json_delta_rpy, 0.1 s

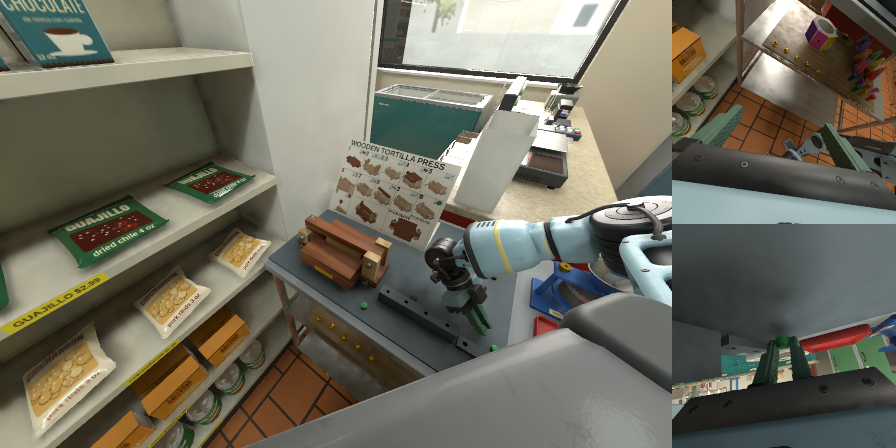R 267 -452 853, -71 -29 -64, 39 -92 0, 17. L 198 194 786, 48 -58 -66, -65 -74 19, 110. Base. Head -17 41. Camera 130 -24 1421, 72 -21 -66, -28 -96 0

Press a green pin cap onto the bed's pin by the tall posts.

{"right": {"position": {"x": 7.1, "y": 3.6, "z": 6.5}, "rotation": {"roll": 3.2, "pitch": -0.1, "yaw": 1.5}, "grip": 0.00}, "left": {"position": {"x": 14.2, "y": -20.8, "z": 8.2}, "rotation": {"roll": -0.4, "pitch": -1.3, "yaw": -1.0}, "grip": 0.64}}
